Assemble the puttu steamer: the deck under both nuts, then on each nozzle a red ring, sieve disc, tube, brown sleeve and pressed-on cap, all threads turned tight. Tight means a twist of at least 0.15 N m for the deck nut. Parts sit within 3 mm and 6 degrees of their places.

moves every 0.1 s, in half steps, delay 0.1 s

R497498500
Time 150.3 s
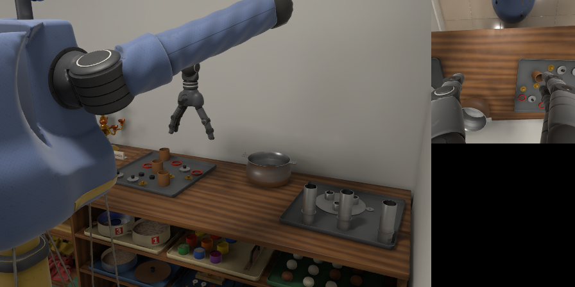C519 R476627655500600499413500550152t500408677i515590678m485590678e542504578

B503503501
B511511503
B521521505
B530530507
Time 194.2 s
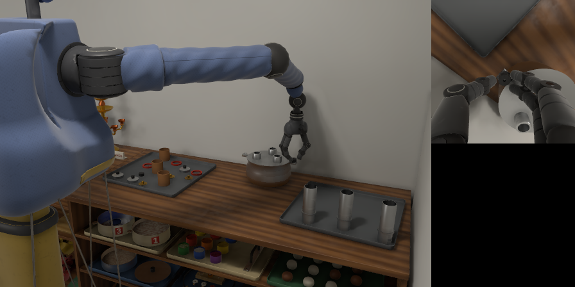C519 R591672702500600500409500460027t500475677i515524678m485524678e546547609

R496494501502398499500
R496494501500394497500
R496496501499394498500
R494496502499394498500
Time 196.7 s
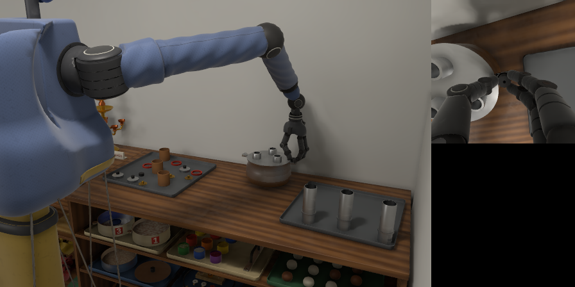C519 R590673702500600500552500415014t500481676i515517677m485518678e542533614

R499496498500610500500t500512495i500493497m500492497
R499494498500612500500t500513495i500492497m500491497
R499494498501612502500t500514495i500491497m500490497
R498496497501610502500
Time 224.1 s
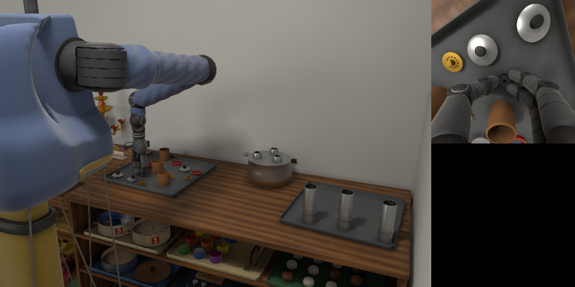C519 R408700726500600500451500587017t500480677i515520679m485518679e486565669

Rt500509496i500494497m500493497
Rt500515494i500491496m500489496
R497494500t500516494i500490496m500488496
R497484500
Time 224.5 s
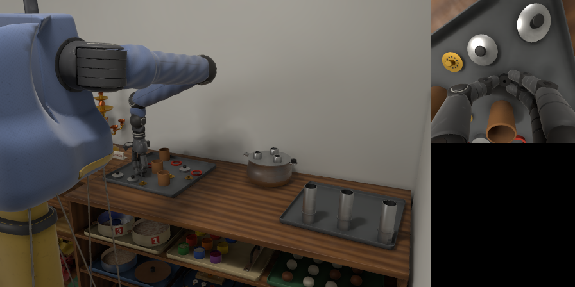C519 R408700726500600500451500587014t500481676i515519678m485518678e486565669

R502466499502498499500t500514495
R506448498502494499500
R522428499500484500500
R543416498500470500500e538430484
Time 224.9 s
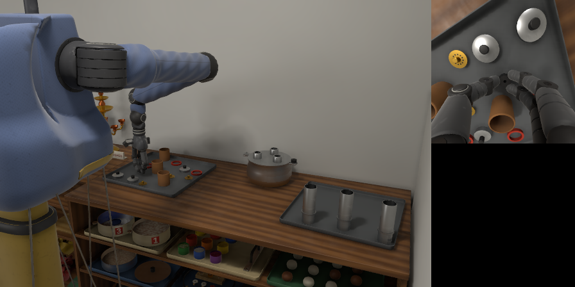C519 R411690726500600501446499584014t500482676i515519678m485518678e490558668

R574416496499448498500e549418476
R594424496499430498500e557412466
R602440497497418500500
R600452498499414498500
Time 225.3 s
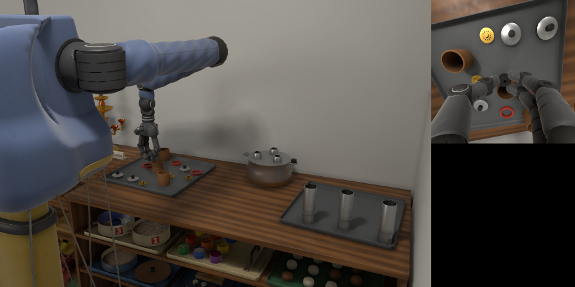C519 R427676726500600501417499556014t500482676i515519678m485518678e502540661

R592466497499412498500e541444465
R588470498499410498500e530444470
R583474499499410498500e524446472
R582480497499412498500e523450471
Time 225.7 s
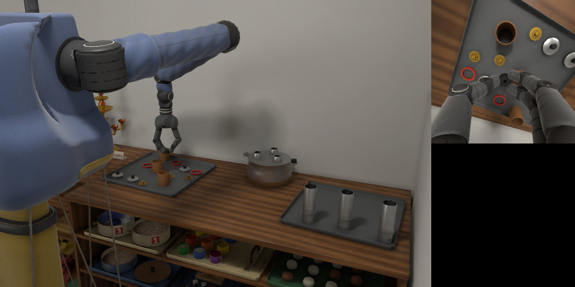C519 R447669726500600500400500494014t500482676i515519678m485518678e510527654

R580480498500412497500
R580482498500412497500
R578484498499410498500e512458479
R576484496499410498500e507458482
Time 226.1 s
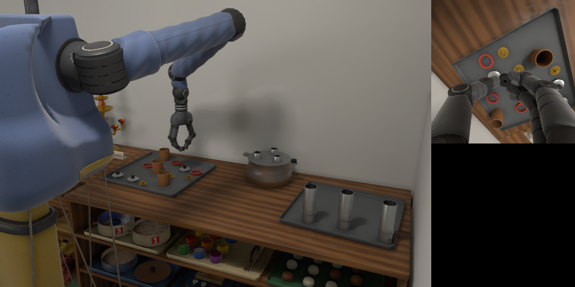C519 R465666725500600500424500435014t500482676i515519678m485518678e513517648

R576484499500410497500e505460484
R578486498500412497500e504464485
R578484498500412497500e501466487
R578484498500412497500e498462487
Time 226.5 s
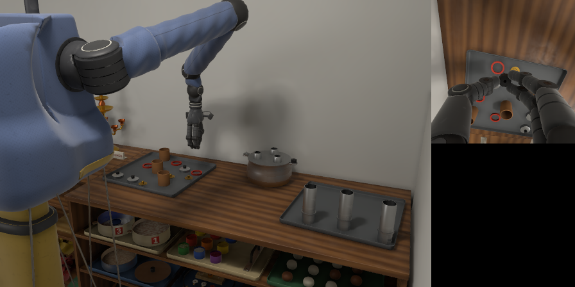C519 R482663725500600500481500402014t500482676i515519678m485518678e514507644

R578484498499410498500
R578484498499412498500
R578484498500416500500
R578486498502420499500e517500483
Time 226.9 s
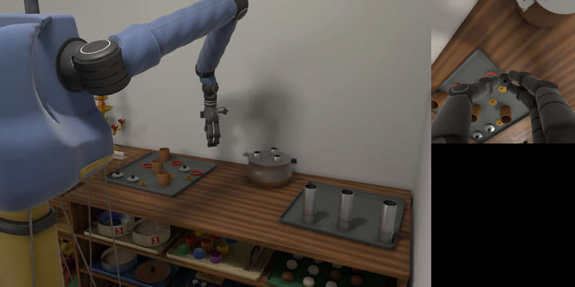C519 R501661725500600500551500414014t500482676i515519678m485518678e514500642

R581488495500420497500e531520478
R582492494500420497500e532528479
R586494496499422498500e529530482
R590498498499424498500e528536484
